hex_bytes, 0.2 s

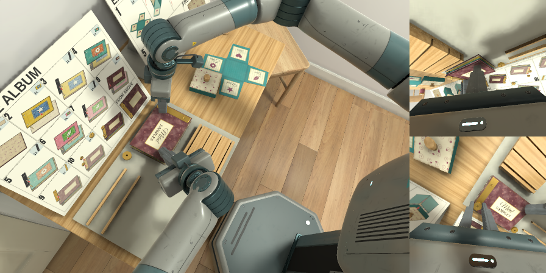R -37 682 417, 0 100 0, -2 0 -100, 23. L -24 683 262, -40 70 59, -82 0 -57, 0. Base. Camera 732, 12 90 42, 99 -13 0

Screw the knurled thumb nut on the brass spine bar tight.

800800800802803CEEFF7800800800800800800FF4800800800
